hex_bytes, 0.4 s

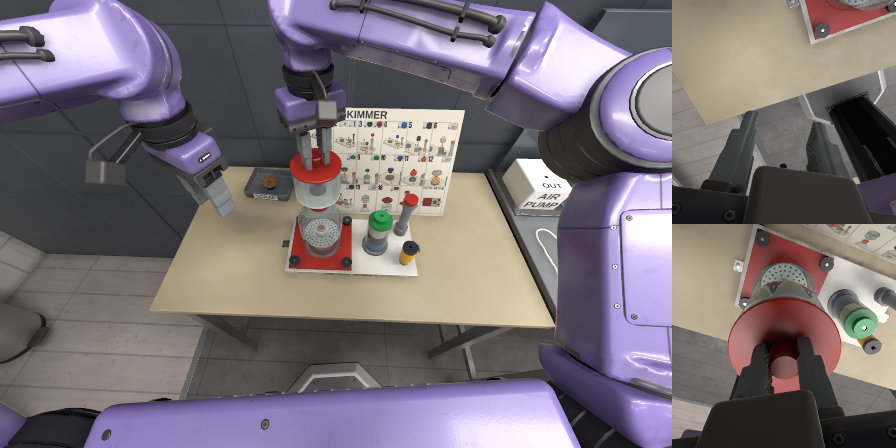R -38 289 361, 0 100 -1, 88 1 47, 25. L -201 301 266, 1 100 -1, 85 -1 -53, 44. Base. Head -3 54. Camera 1384, 0 81 59, 100 0 0

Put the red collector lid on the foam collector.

8047FC874800800800D4C800800800800800800884800800800800800
